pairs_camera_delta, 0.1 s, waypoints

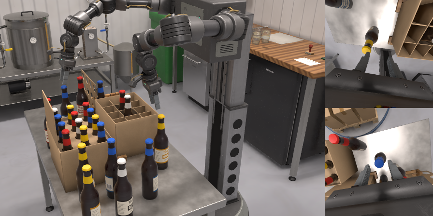R -505 -142 1854, -23 92 32, -46 -39 80, 50. L -31 -19 1588, 17 85 50, -36 -42 83, 50. Base. Camera 988, 0 -90 -44

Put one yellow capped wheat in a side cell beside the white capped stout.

R: position x=+1 y=+0 z=-1 rotation rx=+0.3 ry=+0.2 rz=-0.2 | L: position x=+25 y=+21 z=-27 rotation rx=+1.2 ry=-3.5 rz=-5.9 | base forward=+0 left=+0 turn_left=+0.0
